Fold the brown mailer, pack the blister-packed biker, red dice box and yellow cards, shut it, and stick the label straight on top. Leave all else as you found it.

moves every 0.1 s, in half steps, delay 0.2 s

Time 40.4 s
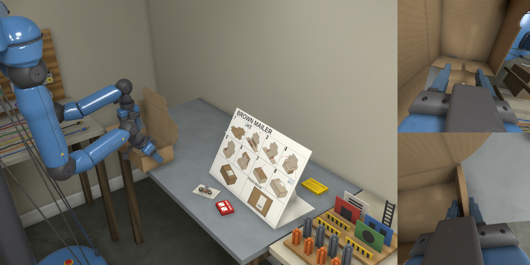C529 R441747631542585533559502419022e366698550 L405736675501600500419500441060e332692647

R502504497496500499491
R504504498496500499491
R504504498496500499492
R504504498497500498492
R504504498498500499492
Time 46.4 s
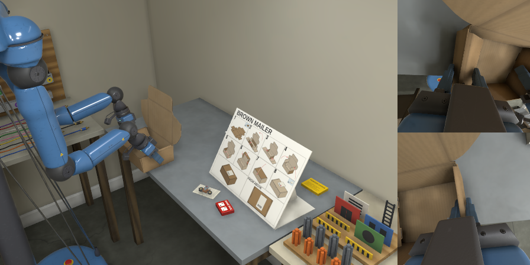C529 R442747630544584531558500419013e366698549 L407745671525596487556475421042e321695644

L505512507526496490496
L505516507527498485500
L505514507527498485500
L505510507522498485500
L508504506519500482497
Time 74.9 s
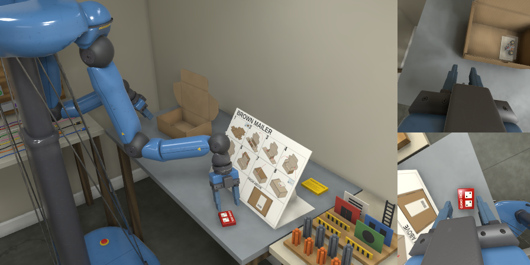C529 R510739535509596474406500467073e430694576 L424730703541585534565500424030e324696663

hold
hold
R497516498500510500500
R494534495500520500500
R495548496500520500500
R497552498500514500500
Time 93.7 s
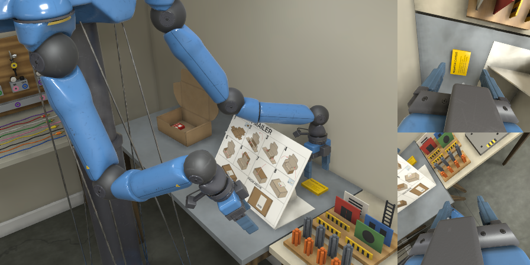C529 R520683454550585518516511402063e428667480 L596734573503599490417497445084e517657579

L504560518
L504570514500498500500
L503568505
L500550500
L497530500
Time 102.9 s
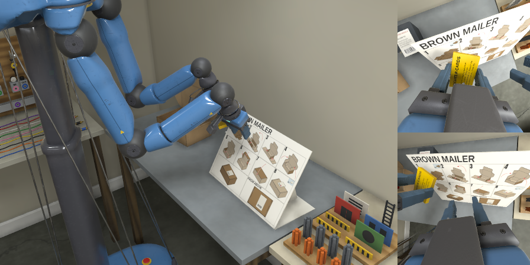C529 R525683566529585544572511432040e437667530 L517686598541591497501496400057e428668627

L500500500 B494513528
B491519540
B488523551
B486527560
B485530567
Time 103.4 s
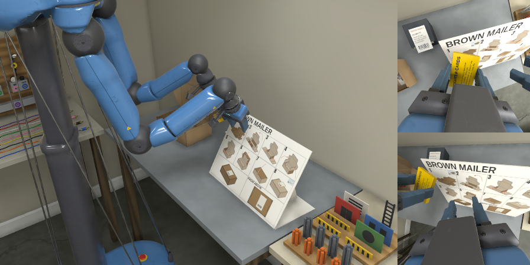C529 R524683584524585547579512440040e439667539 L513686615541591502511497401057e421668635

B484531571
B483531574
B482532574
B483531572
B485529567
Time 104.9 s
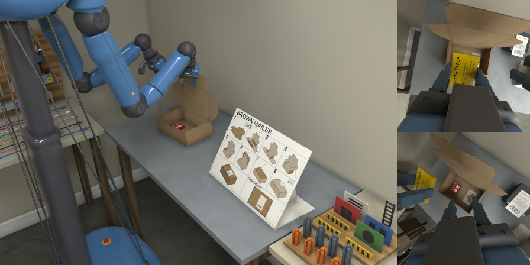C529 R477683683496585552599511490040e428667602 L451686703534591522561496421057e361668673

hold
R497500500 L497500500
R500510500e500510500 L500510500e500510500
R501526498e500526500 L501524498e500526500
R501538498e500538500 L501538498e500538500
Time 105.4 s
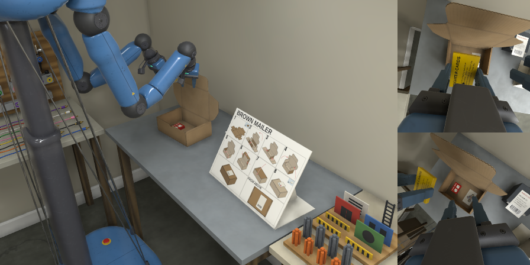C529 R477684684496585552599511490040e427667602 L450687703535591522561496421057e361669673

R500548500e498542499 L500548500e497542500
R500550500e497542498 L500550500e496542499
R500542500e498540499 L500542500e498540499
R498538499e500540500 L500536500e500540500
R498538499e500540500 L500538500e500540500
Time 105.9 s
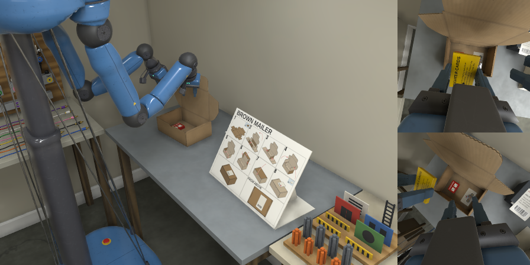C529 R477696683496585552599511490040e427678601 L451700703534591522561496421057e361680673

R500540500e500540500 L500540500e500540500
R500540500e500540500 L500540500e500540500
R500538500e502540501 L500538500e500540500
R500532500e503540502 L498532499e503540500
R500520500e505534504 L498520499e506534502
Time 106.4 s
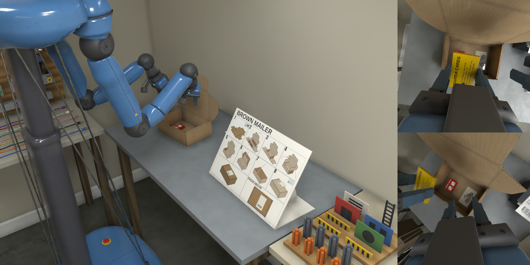C529 R477708683496585552599511490040e427690601 L451711703534591522561496421057e361691673

L500506500
R500500500
hold
hold
hold
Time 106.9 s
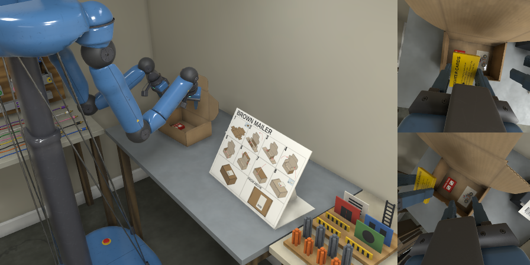C529 R477710683496585552599511490040e428694602 L451713703534591522561496421057e361696673

R529496470 L503504505498500503500
R561490439 L507510511494500508500
R577480438500498500500 L510512510493500509500
R583474453502494501500 L511510509494500508500
R585464476503484500500 L508510512494498508500
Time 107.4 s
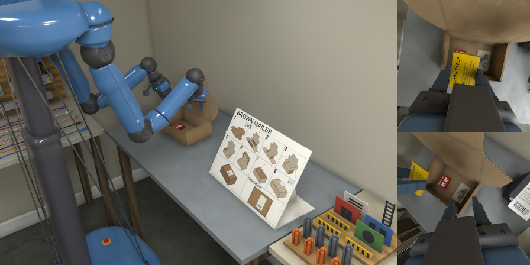C529 R485708675496585553599511490040e430693600 L452715705531593519562496421057e364695674

R585456496506474499500 L508512512493498509500
R583450512508468499500 L508512512493500509500
R579450522510464500500 L510512510493500509500
R570460525514456498500 L510518510491500511500
R552476518520450498500 L510522510491500511500
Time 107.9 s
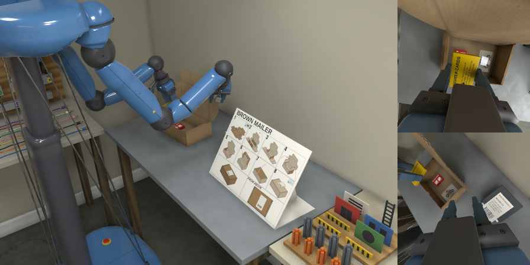C529 R511696673481581555598512516040e457680608 L455718708522597513563496422057e372692678

R516512502524448499500 L508526512491500511500
R483544486525448497500 L508534512491498511500
R469554491521460499500 L505552509493498509500
R473544505516476500500 L502572504496500505500
R484524508508488499500 L500588503
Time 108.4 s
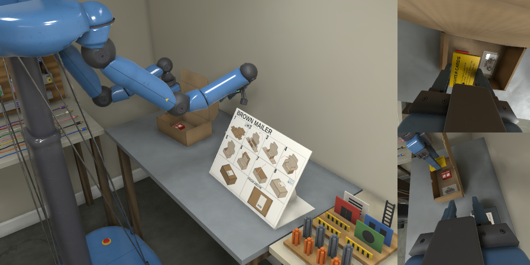C529 R515699674458571556582503557040e467671609 L457726711512599505564496423057e377690681

L499592502500500500500
L498568499
R500500500 L500538497500500500514
L501514498
L500502500
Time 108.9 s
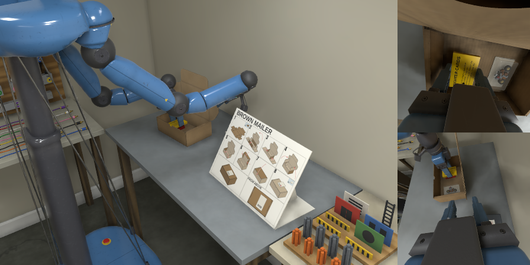C529 R512704675453568557577500564040e467671609 L457747711510599504564496423057e377690681

hold
hold
hold
hold
hold
hold
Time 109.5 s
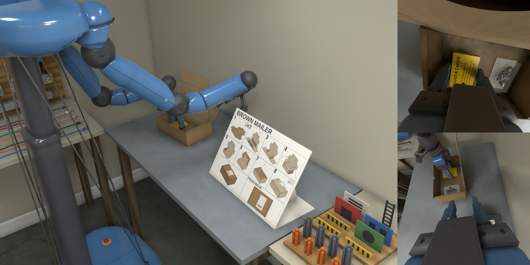C529 R512704675453568557577500564040e467671609 L457748712510599504564496423071e377690681

hold
hold
hold
R500498503 L499500502
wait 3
R498500499 L498454499
L496410502501502498496
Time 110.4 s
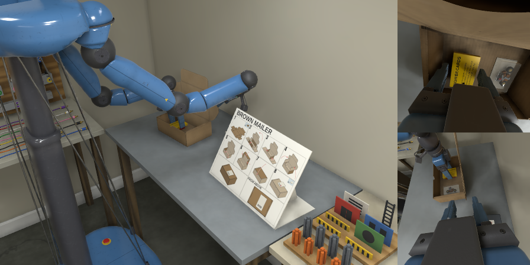C529 R512704675453568557577500564040e467671610 L457748712510599504564496423071e377690681

L488398508502508494500
L475406519503516487500
L461424536507530475500
L450442550513542467500
L453458560517548462496
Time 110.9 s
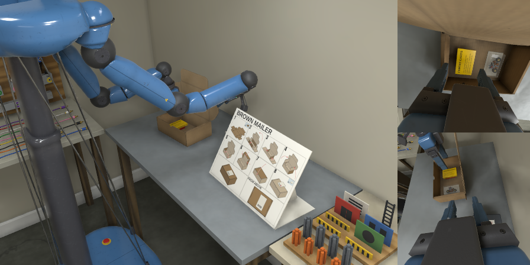C529 R512704675453568557577500564040e467671609 L454726715519598505556493417068e370692681

L462468567520550462500
L479480572522552466496
L493490576521554471500
L506500579520556475496
L515504581517558478500
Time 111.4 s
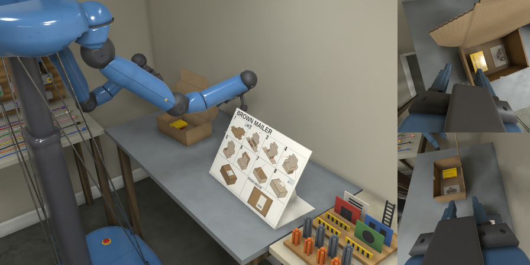C529 R512704675453568557577500564040e467671609 L444718730550587504515496401059e358696681

L520504577512562484496
L521498567505562491500
L511478544495562493496
R500500500 L499454520487562497500
L501436496481558498496
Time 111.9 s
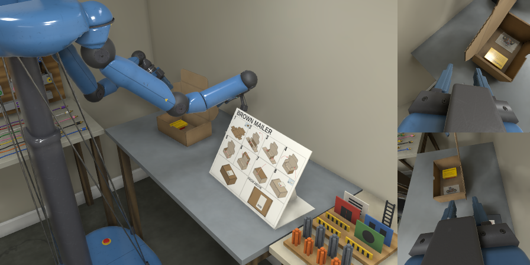C529 R512704675453568557577500564040e467671609 L448718751561577481460509409051e366689700

L505432478478548495500
L505456481485528496497
L502484491
hold
hold
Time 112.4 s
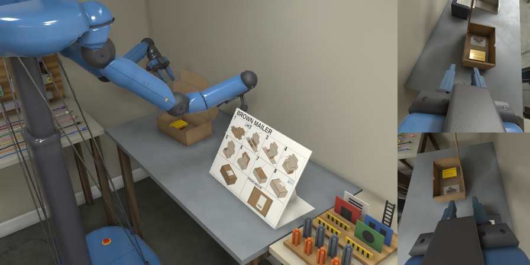C529 R512704675453568557577500564040e467671609 L449704751547568443423500437040e377674719

R483518515498498499490 L511520483502498501490
R470538532 L526540464
R465548538 L532548459500498500500
R470544535 L530544465500498500469
R480526522500500500466 L517528478
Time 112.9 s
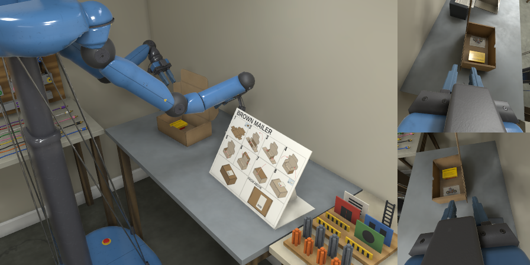C529 R508709680453569556576500565040e464673612 L453709746547568444423500436030e378677714

L505508491
L500500497
hold
hold
R498500499500506500500 L498500499500496500500
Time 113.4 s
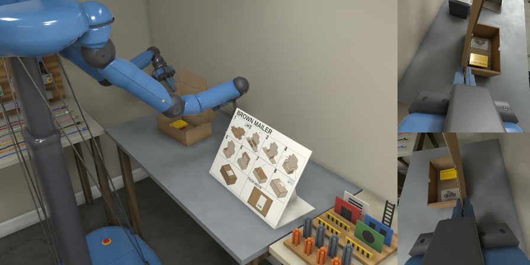C529 R504714684453569556576500565006e462674613 L456714742547568444424500435006e378678713

R491500495500528500500 L493502492500472500500
R482500491500552500500 L487502484500448500500
R474500487500562500500 L483502476500436500500
R472500490500566500500 L485500473500434500500
R471502498501568498500 L491500473501432498500
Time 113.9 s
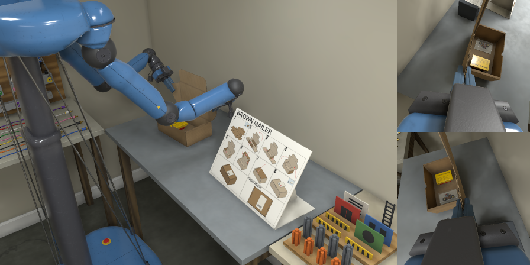C529 R502714682469569566591500542006e448686604 L454714740560569458443500418006e368688700

R470502502502568497500 L494502472502432497500
R469502501505566497500 L496502469503434492500
R468504502508566496500 L496504469503434490500
R468506505511564493500 L498506468504436488500
R471508505513562493500 L499506469506438487500
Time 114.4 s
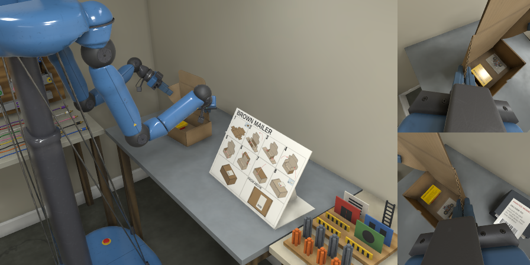C529 R495714681517567573598498479006e420697592 L452715733574567504504502400006e350697675

R472510503517554491500 L500508472506446482500
R475512503519546489500 L499510476507454478500
R478512503520540488500 L497510478509460476500
R479514501521534486500 L497512478509468476500
R481516498521526483500 L495516481511476476500
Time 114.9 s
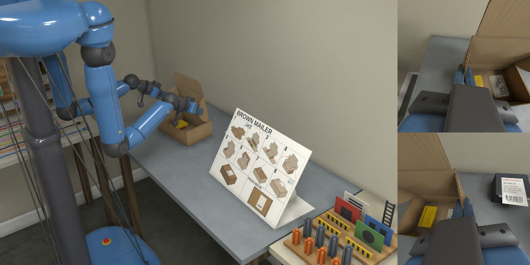C529 R487717681558553562574498433006e406698580 L451717725571553547554502416006e336698666

R482518496522518482500 L492518484513480474500
R485520493522510479500 L491518485515488474500
R487522490520504478500 L489520489519496476500
R491522493517500478500 L490520490519502479500
R492520494516498480500 L492520494518502481500
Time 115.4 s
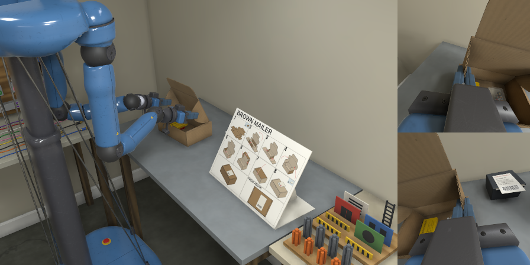C529 R483721680576528559560502420006e404697573 L449721721570528565569498427006e329697665

R493520492515498481500 L492520494515502481500
R495518493514498483500 L494518495516504482500
R498510496507494485500 L496510499513506490500
R502502497497490490500 L498502503510508500500
R502500497 L498500503505508504500
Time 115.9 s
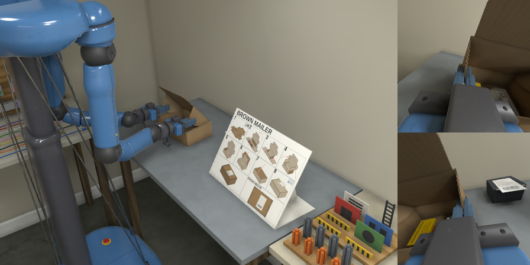C529 R480726678578505563563502422006e404697573 L446727719575504566566498425006e328697665

hold
hold
hold
R500500500500500500516
hold
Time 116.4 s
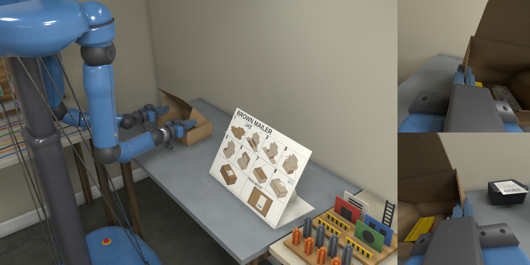C529 R481726678575504566566499425006e403697572 L446727719578504563563501422006e328697665

hold
hold
hold
hold
R486498486
R453496460
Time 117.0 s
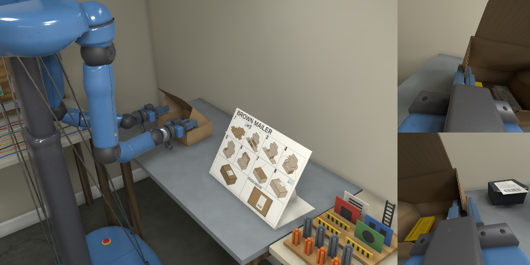C529 R481727678575504566566499425022e403697572 L446727720578504563563501422006e328697665

R444484438497500498540
R469456432492500494540
R497436442488500493540
R511432457483498492540
R515436471482498491535 L500500500
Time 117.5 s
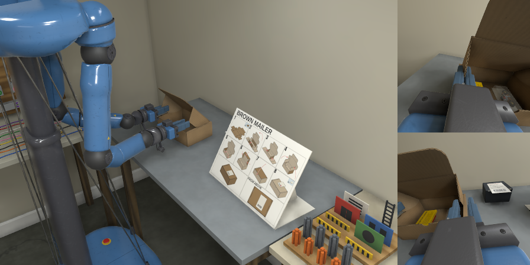C529 R472718663575505565566492425034e395693556 L446727719578504563563501422006e328697665

R512442482483500489500
R510446487483500489500
R510450490483498492500
R511452493483498492500
R511452496483498489500
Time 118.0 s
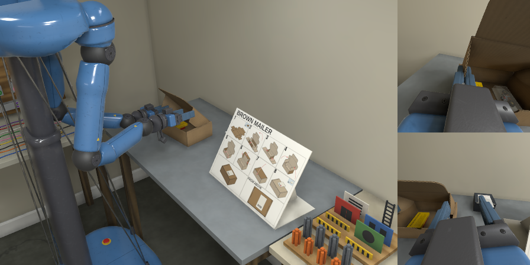C529 R476702658575510565565475429069e389690552 L446727719578504563563501422006e328697665

R509448502479498488500
R507438508473498489500
R504432521466496486500
R498428542456492485500
R490432561447490486500
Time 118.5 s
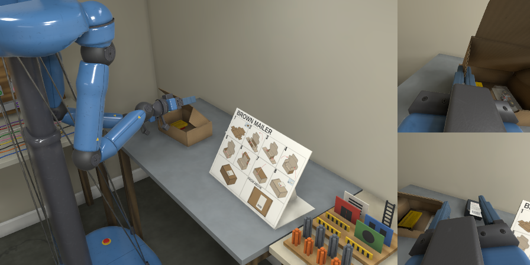C529 R478686659575516564563452439069e391692556 L446727719578504563563501422006e328697665

R480446576440486488500
R474464584439484493500
R470482586440480498500
R467500584439478503500
R466514578440476508500
